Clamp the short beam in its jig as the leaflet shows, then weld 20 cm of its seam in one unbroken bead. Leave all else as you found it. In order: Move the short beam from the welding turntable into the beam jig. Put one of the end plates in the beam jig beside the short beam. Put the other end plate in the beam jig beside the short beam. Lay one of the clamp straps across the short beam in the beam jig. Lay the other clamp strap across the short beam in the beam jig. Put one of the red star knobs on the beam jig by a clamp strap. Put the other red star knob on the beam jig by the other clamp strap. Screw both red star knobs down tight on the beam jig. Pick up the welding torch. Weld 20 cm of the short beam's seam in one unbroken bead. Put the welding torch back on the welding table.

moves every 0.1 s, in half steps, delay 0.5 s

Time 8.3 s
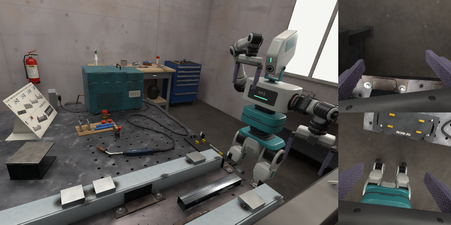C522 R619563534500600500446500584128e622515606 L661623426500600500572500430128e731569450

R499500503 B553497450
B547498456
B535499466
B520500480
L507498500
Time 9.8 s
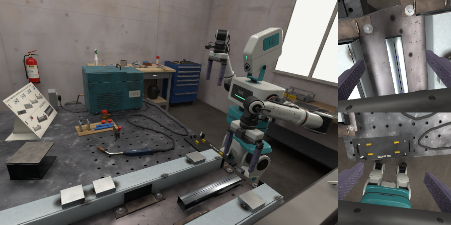C522 R573563538500600500470500595128e595515608 L587623424500600500551500414128e661569429

L500500500500500500460
hold
hold
L500500500500500500460
hold
hold
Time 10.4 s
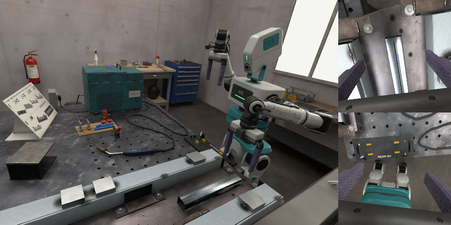C522 R573563538500600500470500595128e595515608 L587623424500600500551500414128e661569429

L496502498
L489508493
L476518486
L460530475
L447538466
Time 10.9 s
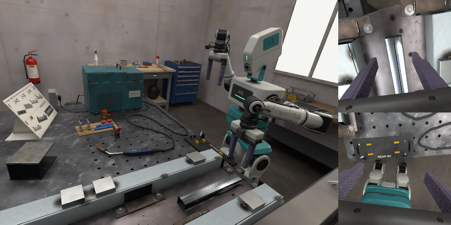C522 R573563538500600500470500595128e595515608 L587623424500600500551500414072e661569429

L441542463
L438542462
L438542462498498501500
L442544465
L452544470
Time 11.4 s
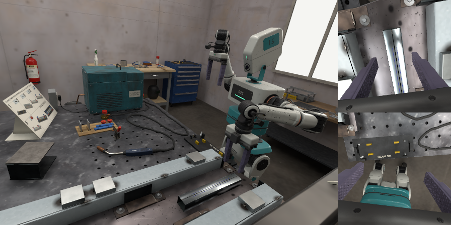C522 R573563538500600500470500595128e595515608 L580628420500600500551500414072e655569430

L466544478
L482546490e476516510
L492546495e488514503
L496542498
L499534498
